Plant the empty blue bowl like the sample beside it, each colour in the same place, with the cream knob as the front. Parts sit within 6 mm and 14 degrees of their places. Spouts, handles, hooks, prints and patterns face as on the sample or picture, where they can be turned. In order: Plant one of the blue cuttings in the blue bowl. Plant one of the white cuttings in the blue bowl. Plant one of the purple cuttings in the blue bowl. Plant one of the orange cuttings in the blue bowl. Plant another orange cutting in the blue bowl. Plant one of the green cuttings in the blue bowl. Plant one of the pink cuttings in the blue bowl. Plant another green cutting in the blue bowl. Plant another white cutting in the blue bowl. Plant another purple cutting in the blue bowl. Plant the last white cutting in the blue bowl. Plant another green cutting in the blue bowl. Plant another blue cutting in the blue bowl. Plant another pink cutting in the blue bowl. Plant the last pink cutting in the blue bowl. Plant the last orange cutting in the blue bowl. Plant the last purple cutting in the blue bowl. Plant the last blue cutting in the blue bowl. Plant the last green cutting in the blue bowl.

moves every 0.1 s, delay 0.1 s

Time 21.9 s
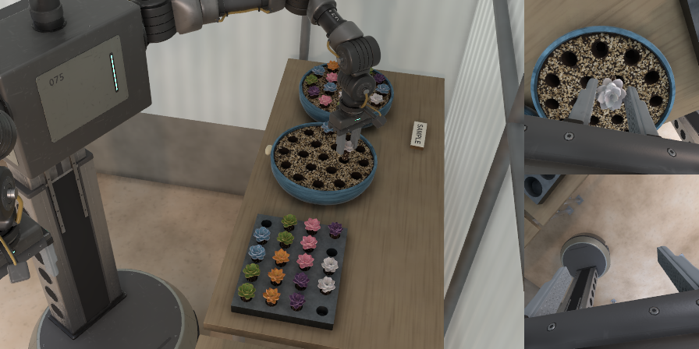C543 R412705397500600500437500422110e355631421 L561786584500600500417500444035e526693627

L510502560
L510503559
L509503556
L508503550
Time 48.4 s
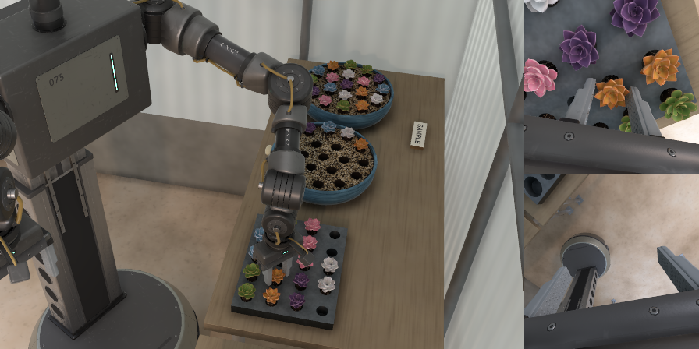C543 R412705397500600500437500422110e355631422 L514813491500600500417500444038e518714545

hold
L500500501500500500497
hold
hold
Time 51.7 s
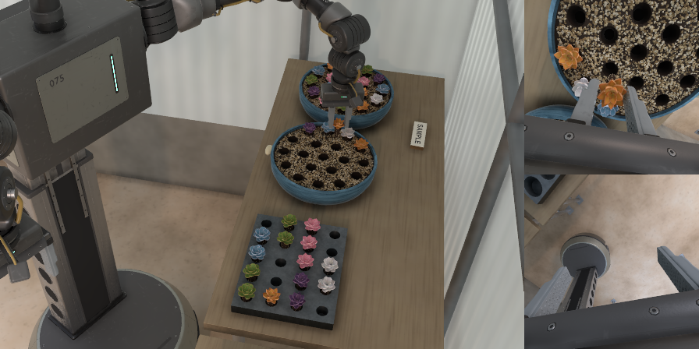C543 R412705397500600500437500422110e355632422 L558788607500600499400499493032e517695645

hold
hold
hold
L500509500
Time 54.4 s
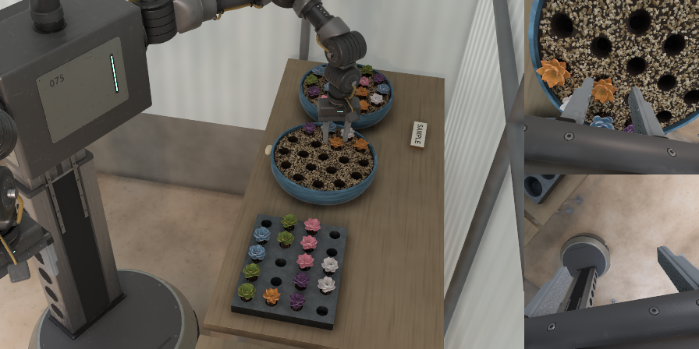C543 R412705397500600500437500422110e355631422 L553795598501600500400501492045e520697640

L473496443500489501500
L473499443500487501500
L472501444500487500500
L472502443500487500500
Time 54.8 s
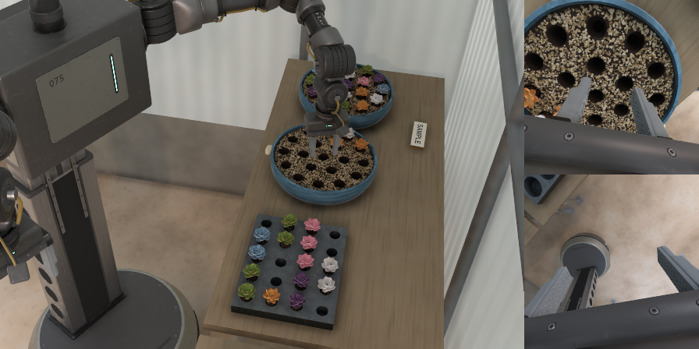C543 R412705397500600500437500422110e355631422 L542793574500600500403500476051e527697626

L471504443500487500500e516502450
L472505443500486501500e514504447
L472508444500486501500e511506445
L474510446499487500500e508509445
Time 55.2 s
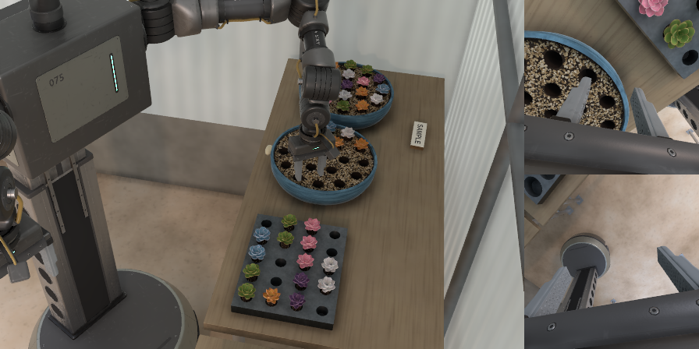C543 R412705397500600500437500422110e355632422 L533795556500600500408500462051e532699607

L476512450499487500500
L480513460499488500500
L486511472500491500500
L493507485500495500500
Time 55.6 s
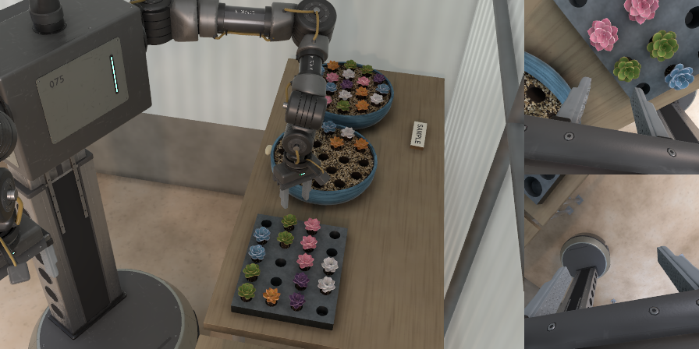C543 R412705397500600500437500422110e355632422 L524799538500600500415500447051e533703590

L497504494
L499501499499499500500
hold
hold
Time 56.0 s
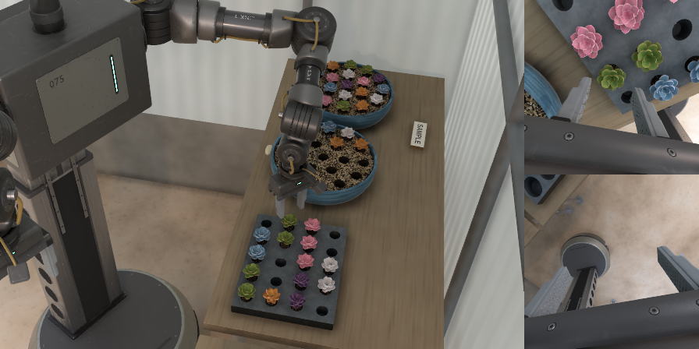C543 R412705397500600500437500422110e355632422 L523801535500600500417500445051e533704588

L500508500
L500516500
L500524501
L500526500500500500497
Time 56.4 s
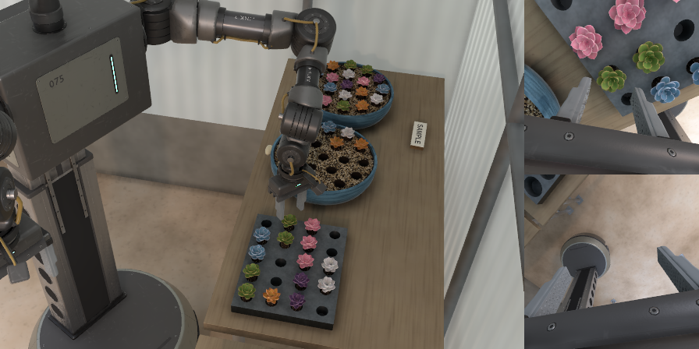C543 R412705397500600500437500422110e355632422 L523805535500600500417500445051e533707588

L500523501
L500517500
L500508500500500500497
hold
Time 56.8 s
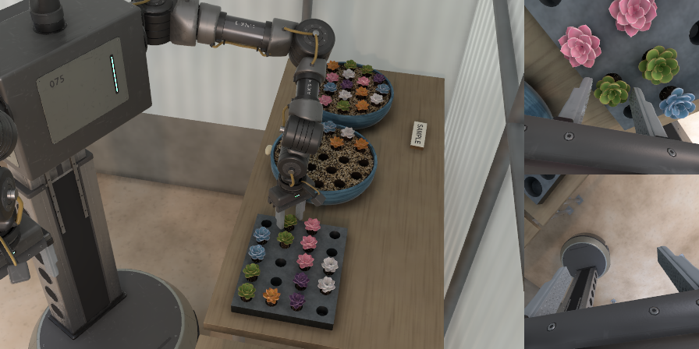C543 R412705397500600500437500422110e355632422 L523813536500600500417500444045e532712587

hold
L500500500500500500497
hold
L500500500500500500497
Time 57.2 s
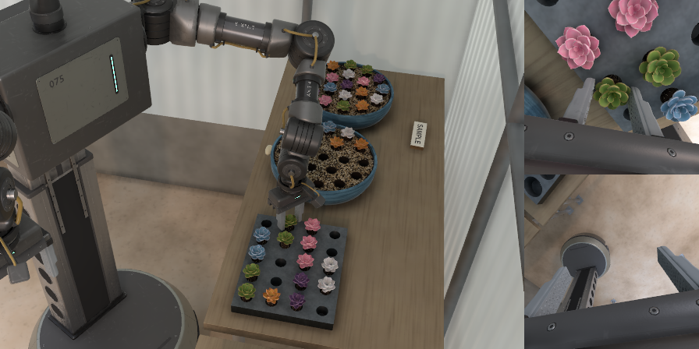C543 R412705397500600500437500422110e355632422 L523813536500600500417500444042e532712587

hold
hold
hold
L500492500500500500497
L500483501500500500496
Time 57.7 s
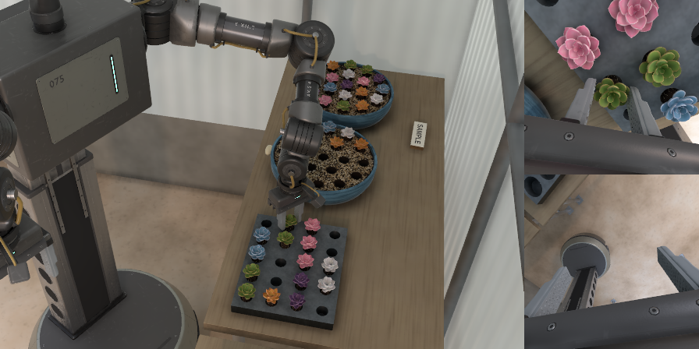C543 R412705397500600500437500422110e355632422 L523812536500600500417500445039e532711587

L500467504500500500508e503477508
L500456511500499500500e503470515
L501453524500497500508e502469529
L501459538500493500500e500474543
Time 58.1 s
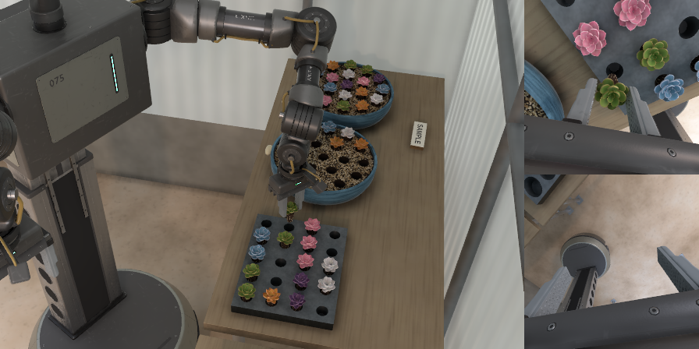C543 R412705397500600500437500422110e355631422 L523796541500600500418500443037e533702593

L502469549500489501500e497480554
L503477555500486501500
L503483558500485500500
L502488559500485500500
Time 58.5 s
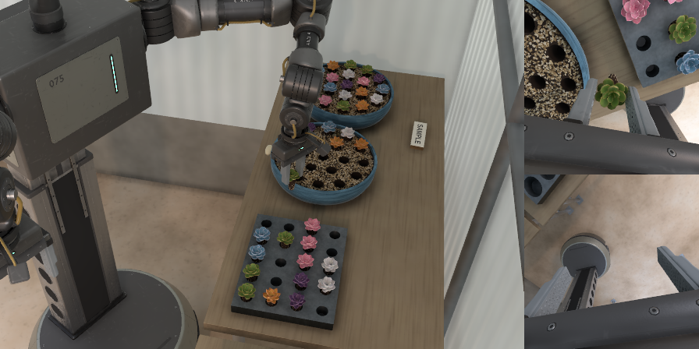C543 R413705397500600500437500422110e355632422 L524787562500600499430500429036e530696614

L502492559501485500500
L503495560501485500500
L503497560501485500500
L503499560500485500500
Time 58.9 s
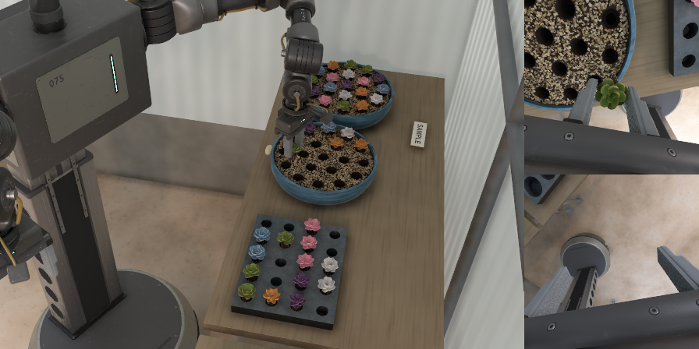C543 R412705397500600500437500422110e355632422 L525785584500600500445500416036e521696638

L503501560500485500500
L503503559500485500500
L502504555500485500500
L502504549500485500500
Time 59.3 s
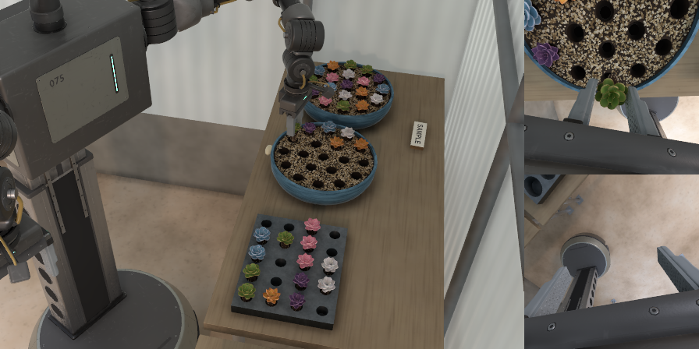C543 R412705397500600500437500422110e355632422 L526786604500600499460499408036e507698657

L501503537501488500500
L501503524501492500500
L501502511
L501501504500498500500
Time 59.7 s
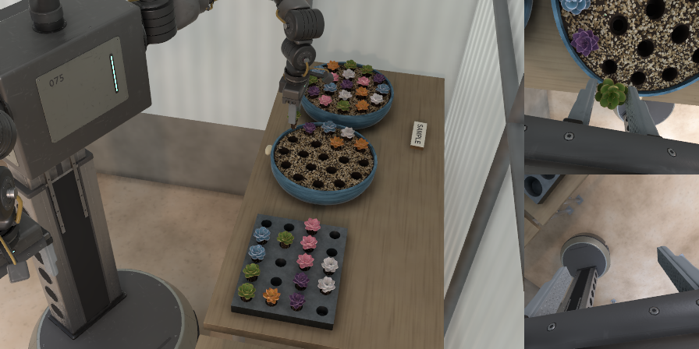C543 R412705397500600500437500422110e355632422 L527788614500600500471500404036e500699664

hold
hold
hold
L500509499
L500520499
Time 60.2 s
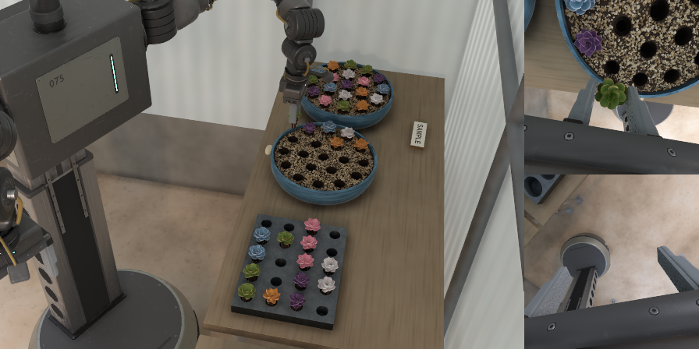C543 R412705397500600500437500422110e355631422 L527788614500600500472500404036e500699664

L500530499
L500533500
L500531500
L500525501
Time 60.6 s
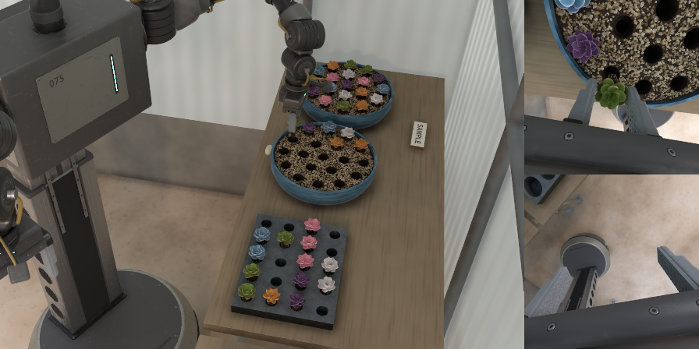C543 R412705397500600500437500422110e355631422 L527799614500600500472500404036e503700661

L500517500
L499511500
L499506499
hold
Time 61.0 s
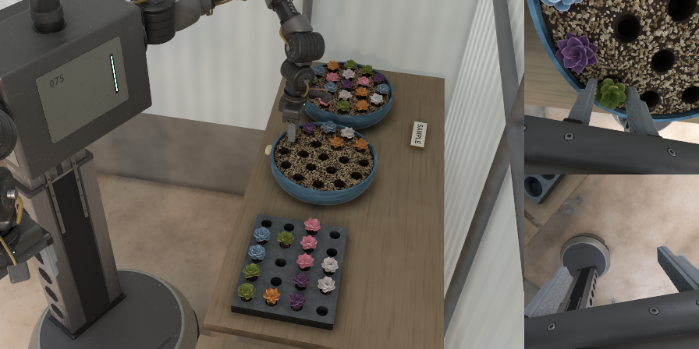C543 R412705397500600500437500422110e355631422 L527805614500600500472500404036e505701660

L500500500
L500500501500500500508
hold
hold
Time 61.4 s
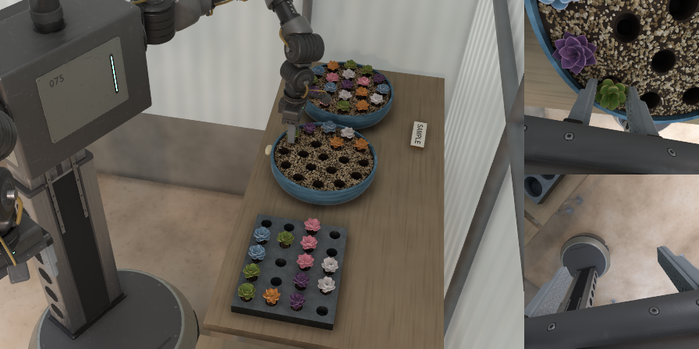C543 R412705397500600500437500422110e355632422 L527805614500600500472500404036e505701660

hold
hold
L500500500500500500511
hold
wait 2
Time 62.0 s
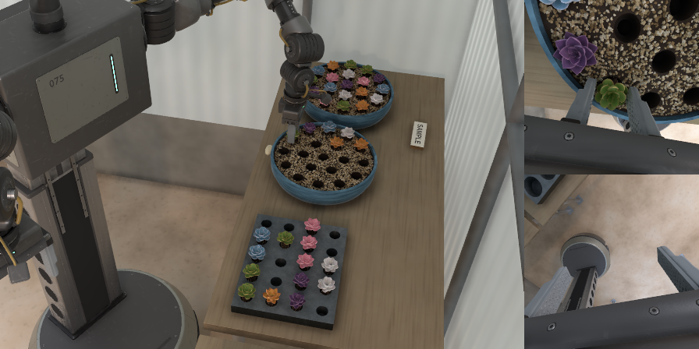C543 R412705397500600500437500422110e355632422 L527805614500600500472500404046e505701660

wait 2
L500496499
L500489499
L501480494
L502472484
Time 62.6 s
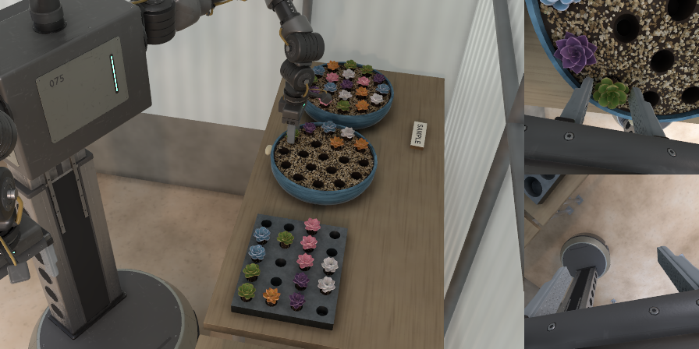C543 R412705397500600500437500422110e355631422 L527802614500600500472500404046e504701660

L504472469500502500500
L506479454500505500500e530494470
L507489445501509500506e538493457
L508495442501512500500e539492451
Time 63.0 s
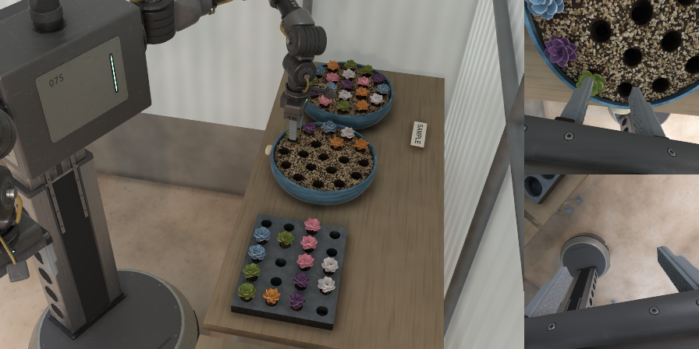C543 R412705397500600500437500422110e355631422 L528794602500600499469500405046e512699651

L508498442500515500500
L508499442500515500500
L507500442500515500500
L507502442500515500500
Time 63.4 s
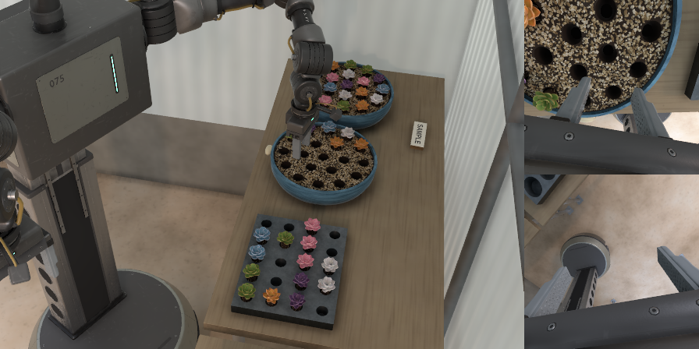C543 R412705397500600500437500422110e355631422 L531793580500600500452500412052e525697631

L507503442500516500500
L508505442500516500500e517500442
L507506442499515500500e513499442
L508508443499515500500
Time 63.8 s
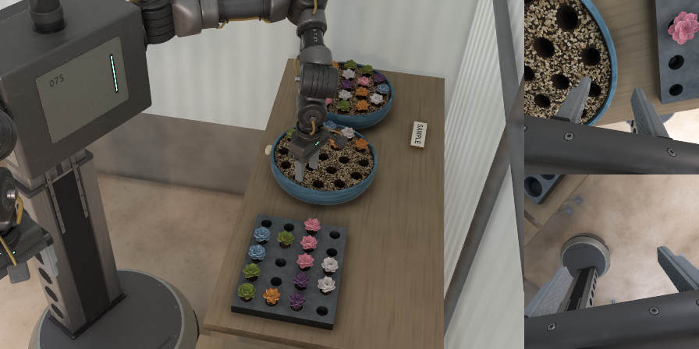C543 R412705397500600500437500422110e355632422 L534795558500600501435500424052e532698608

L507509446500515500500
L506512451500515500500
L505511460500513500500
L504510473499510500500
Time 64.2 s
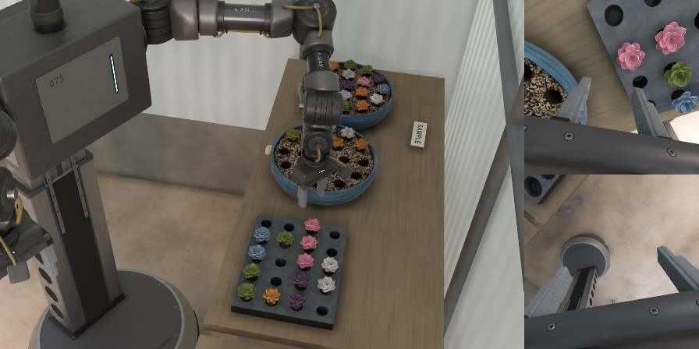C543 R412705397500600500437500422110e355632422 L537799536500600500420500440052e533700589

L502507486499506500500
hold
L500500499500501499500
hold
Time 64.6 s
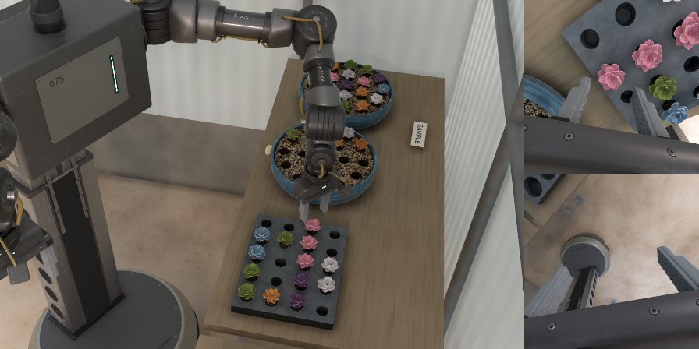C543 R412705397500600500437500422110e355632422 L537801533500600500417500444052e533701585

hold
L500508500
L501516501
L500525501
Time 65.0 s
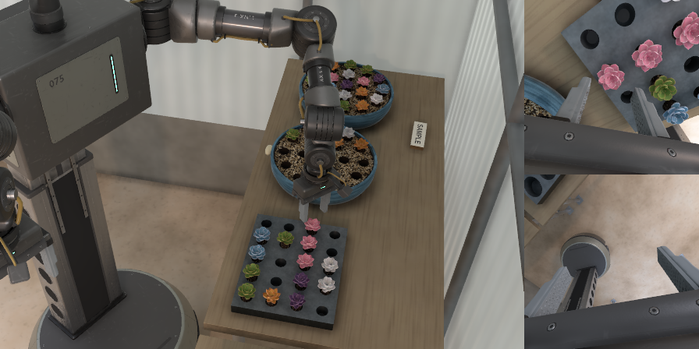C543 R412705397500600500437500422110e355632422 L537803532500600500417500445052e533703584

L500527501500500500497
L500523500
L500516500
L500508500500500500497
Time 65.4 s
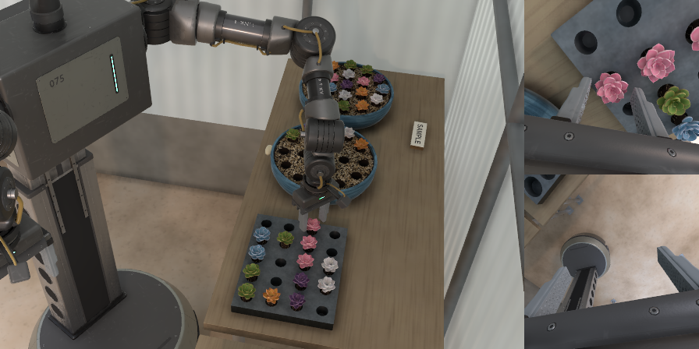C543 R412705397500600500437500422110e355632422 L537812533500600500417500445049e532709583

hold
L500500500500500500497
hold
L500500500500500500497
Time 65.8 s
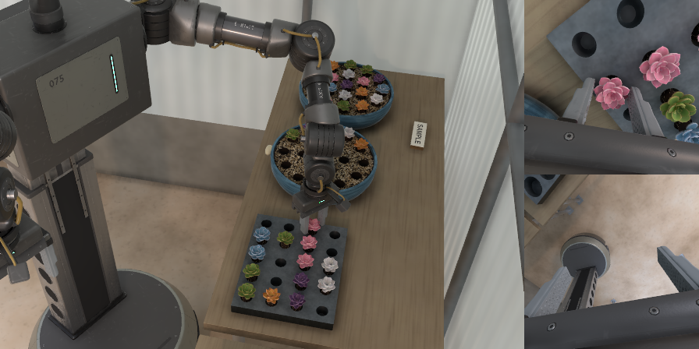C543 R412705397500600500437500422110e355632422 L537813532500600500417500445043e532709583

hold
hold
hold
L500500501500500500497
L500500501500500500496
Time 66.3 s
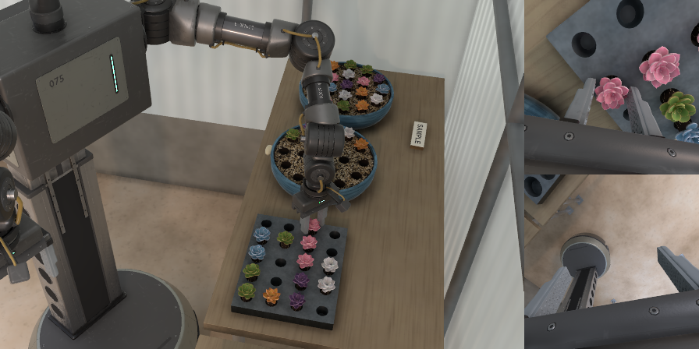C543 R412705397500600500437500422110e355632422 L537813532500600500417500445040e532709583

hold
hold
hold
L500493500500500500497
L500483500500500500496e502486502
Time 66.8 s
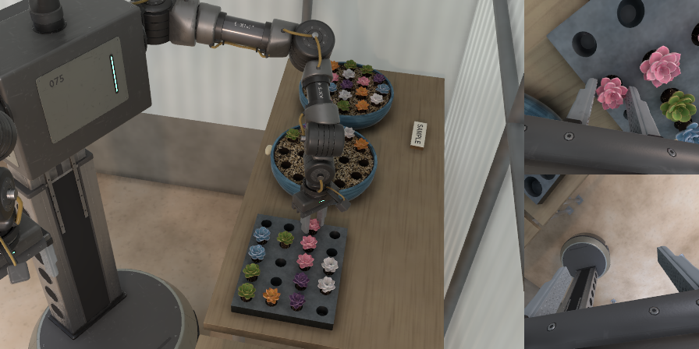C543 R412705397500600500437500422110e355632422 L537812533500600500417500445036e532709583

L500468503499500500508e503475510
L500457509
L501453522500500500508
L502459536
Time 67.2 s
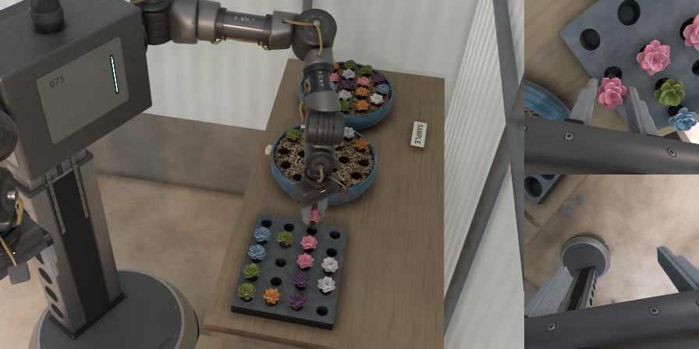C543 R412705397500600500437500422110e355631422 L538798536500600499417500445035e533699589

L504468548
L504476554500500501508
L504483557
L504488557
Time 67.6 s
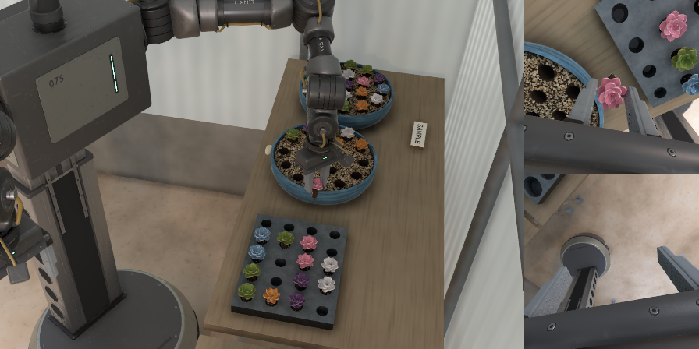C543 R412705397500600500437500422110e355631422 L539789552500600499417500445035e531693610

L504492558e485494553
L505494558e482497552
L505497559e479500552
L504500559
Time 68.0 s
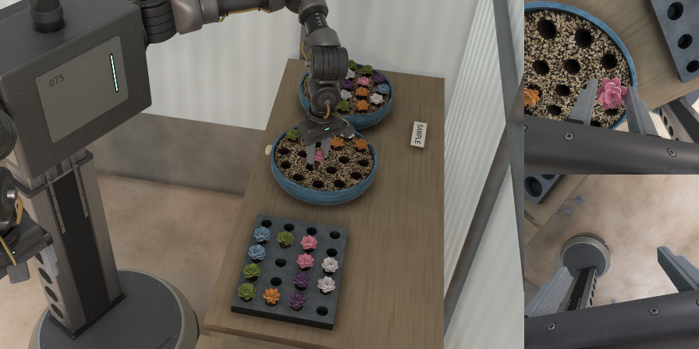C543 R412705397500600500437500422110e355632422 L541785574500600499417499445034e525692630

L504501559
L504503558
L504503554
L504504549
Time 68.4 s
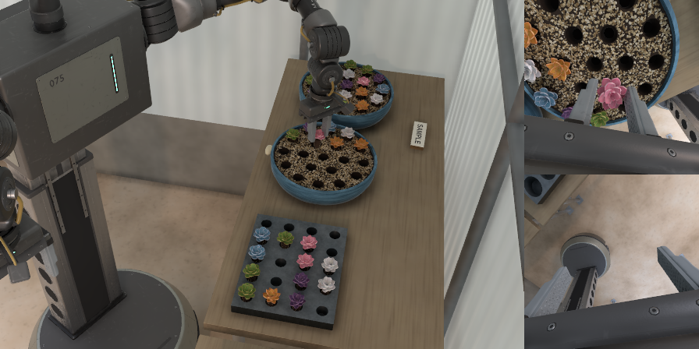C543 R412705397500600500437500422110e355631422 L542786596499600499417499445034e515695648

L503503536
L502503523
L501501510
hold
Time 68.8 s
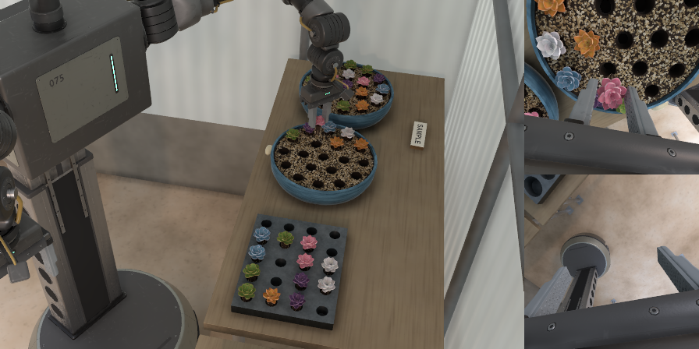C543 R412705397500600500437500422110e355631422 L543787609499600499417499445034e510697654

hold
hold
L500500500
L500505500
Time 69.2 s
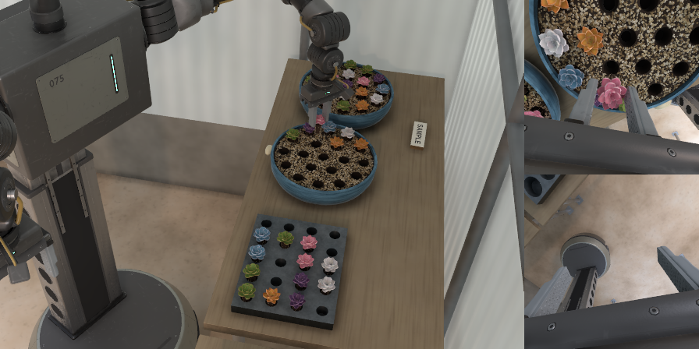C543 R412705397500600500437500422110e355631422 L544787609500600500417499445034e510697654

L500515500
L500525500
L499532501
L500532501
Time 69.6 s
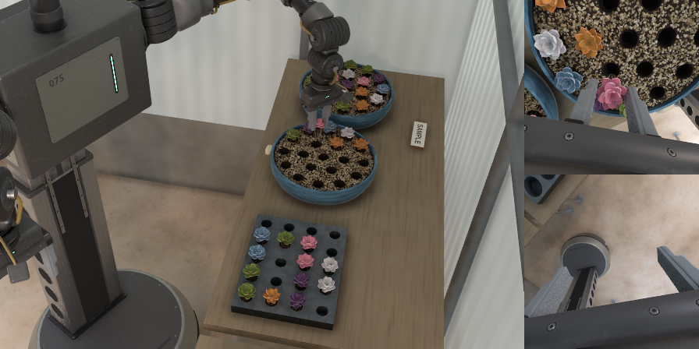C543 R412705397500600500437500422110e355631422 L544794609499600500417499445034e511698652

L500528500500500499500
L500522500
L499515500
L500508500
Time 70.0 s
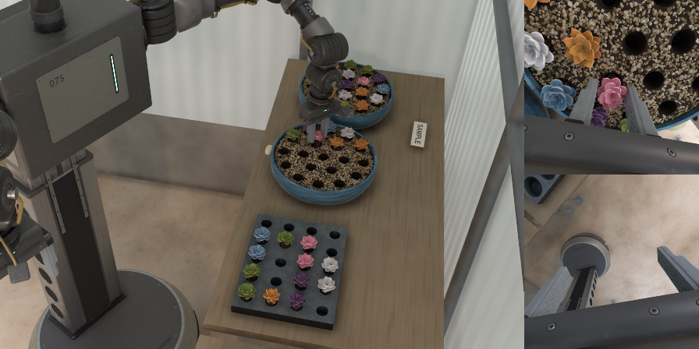C543 R412705397500600500437500422110e355631422 L544804609500600500417500445034e514700650

L500503500
hold
hold
L499500500500500500511
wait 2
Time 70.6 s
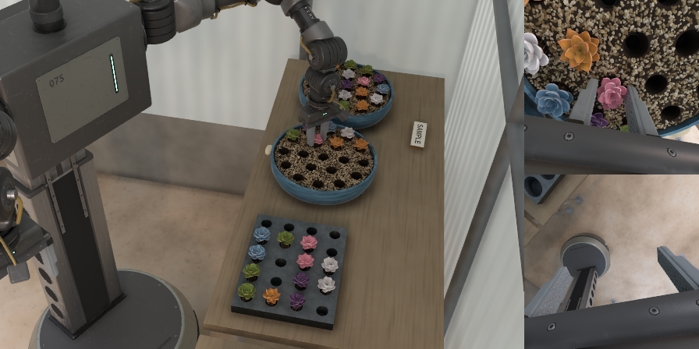C543 R412705397500600500437500422110e355631422 L543805609500600500417500445034e514701650

L500500500
hold
hold
hold
hold
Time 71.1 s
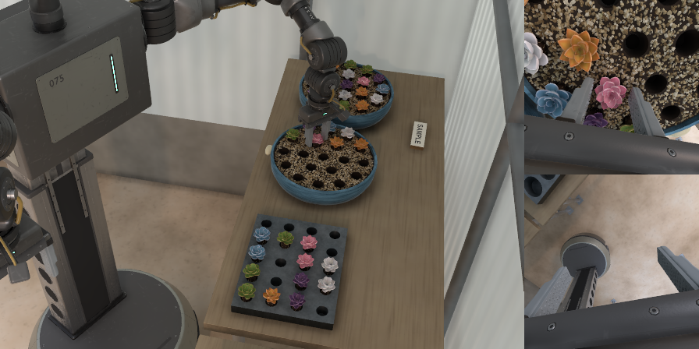C543 R412705397500600500437500422110e355631422 L543805609500600500417500445045e514701649

L500495500
L500487500
L498478492
L494472478
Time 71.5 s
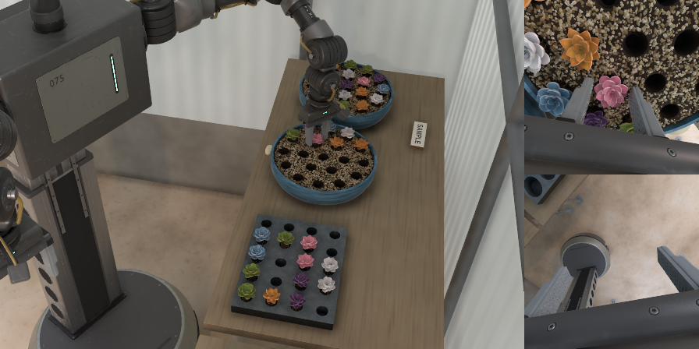C543 R412705397500600500437500422110e355631422 L543801609500600500417500444045e513700651

L490474462
L487481448
L485490441500500501506
L484496439
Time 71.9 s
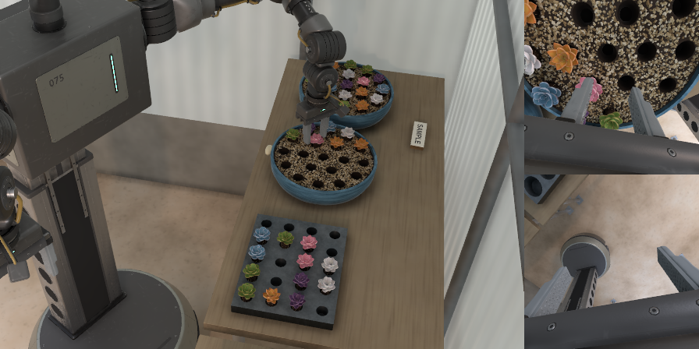C543 R412705397500600500437500422110e355631422 L540794595501600500417500445045e519698642

L484498439e527496450
L483500439500500500500e526496446
L483500439
L483502439
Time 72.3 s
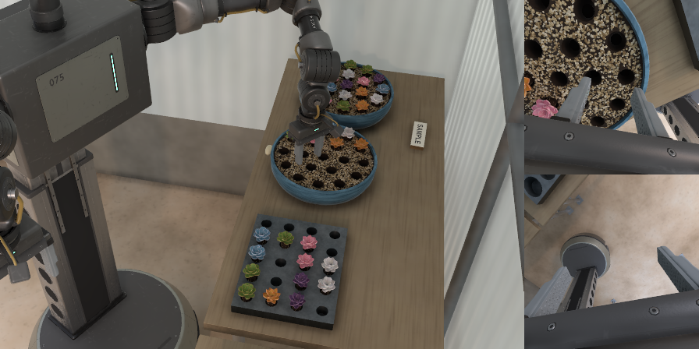C543 R412705397500600500437500422110e355631422 L533793572500600500417500444051e528697622

L484502439
L484505439
L484506440e508504437
L484508440e504505436
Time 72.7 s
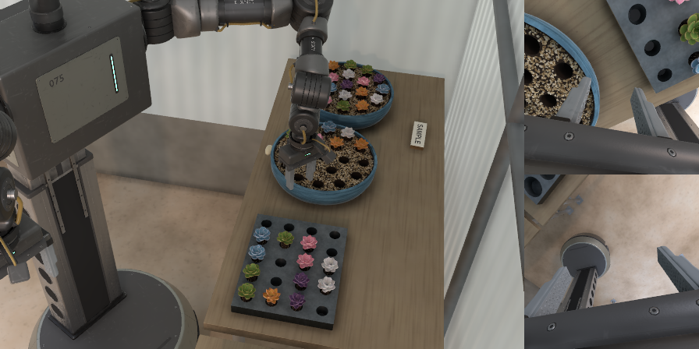C543 R412705397500600500437500422110e355631422 L527795548500600500417500444051e533699599

L484509442e500507439
L485512445e496512443
Re500501499 L488512455e495510455
L492510469
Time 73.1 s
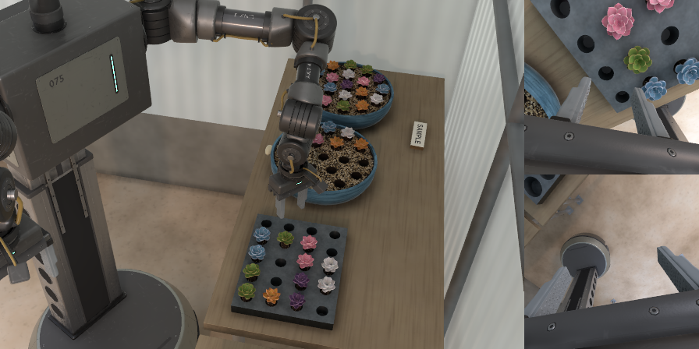C543 R412705397500600500437500422110e355631422 L521799525500600500417500444051e532702577

L496508485
L499502494
hold
hold
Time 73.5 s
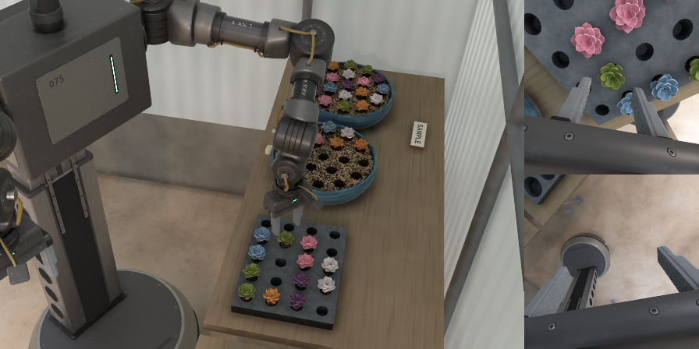C543 R412705397500600500437500422110e355632422 L520801521500600500417500444051e531703573

hold
L500508500
L500516500
L500525500
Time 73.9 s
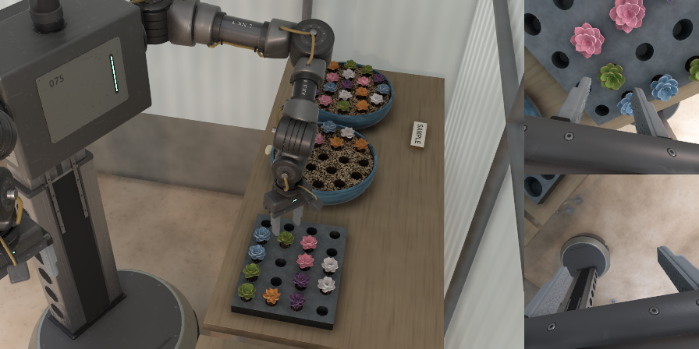C543 R412705397500600500437500422110e355632422 L520802521500600500417500444051e531705573

L500526500500500500497
L500523500500500500496
L500516500
L500508500500500500497
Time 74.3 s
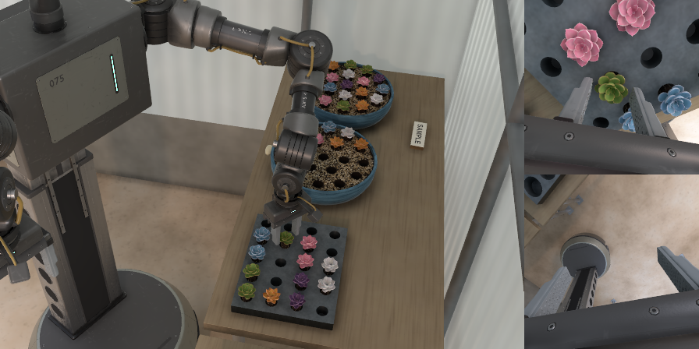C543 R412705397500600500437500422110e355632422 L520811521500600500417500445047e530711572

hold
L500500500
L500500500500500500497
hold
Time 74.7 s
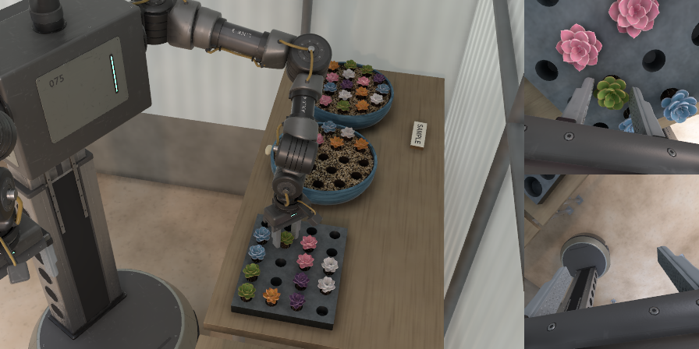C543 R412705397500600500437500422110e355632422 L520813521500600500417500444041e530712572

L500500500500500500497
hold
hold
hold
L500492501500500500497
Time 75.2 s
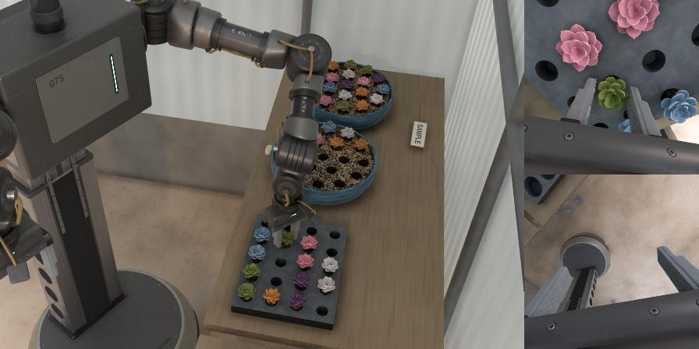C543 R412705397500600500437500422110e355632422 L520813521500600500417500444039e530712571

L500483501500500500496
L503467503500500500508e505475509
L506458508e505469514
Re500499499 L515454519500500500508e507467526
